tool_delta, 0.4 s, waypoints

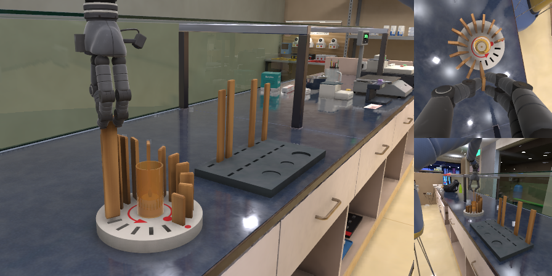R -188 168 712, 2 100 -5, 53 -5 -85, 2, tips 0 -12 175, 15 12 177, -15 13 177. Base. Camera 423, 0 28 96, 100 -2 0

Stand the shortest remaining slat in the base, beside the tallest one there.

R501499501500500501498t500515493i500487495m500488495 B500500500
